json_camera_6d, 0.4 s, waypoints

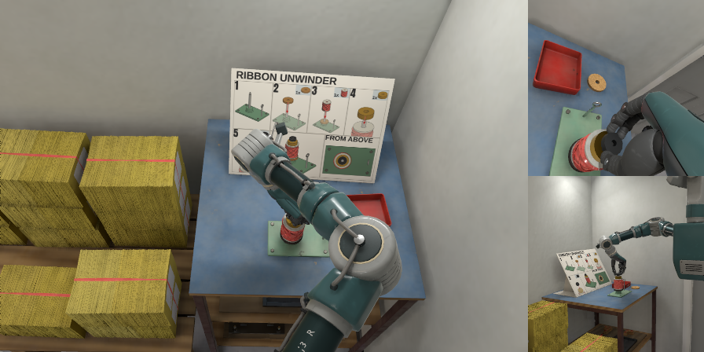R 74 86 984, -4 55 83, 91 36 -20, 23, tips 16 29 124, 23 66 125, 6 66 124, -10 40 63, -21 39 58. Base. Camera 1821, 4 -56 -83
{"arm": {"position": [0.074, 0.086, 0.984], "rotation": [0.409, -0.750, 0.520, 0.911, 0.362, -0.195], "gripper": 0.023, "thumb": [0.016, 0.029, 0.124], "index": [0.023, 0.066, 0.125], "middle": [0.006, 0.066, 0.124], "ring": [-0.010, 0.040, 0.063], "little": [-0.021, 0.039, 0.058]}, "base": [0.000, 0.000, 0.000]}

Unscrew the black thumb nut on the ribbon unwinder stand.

{"arm": {"position": [0.076, 0.087, 0.983], "rotation": [-0.463, -0.750, 0.473, 0.886, -0.368, 0.283], "gripper": 0.008, "thumb": [0.015, 0.041, 0.121], "index": [0.023, 0.059, 0.124], "middle": [0.006, 0.060, 0.123], "ring": [-0.010, 0.040, 0.059], "little": [-0.020, 0.039, 0.055]}, "base": [0.000, 0.000, -0.001]}
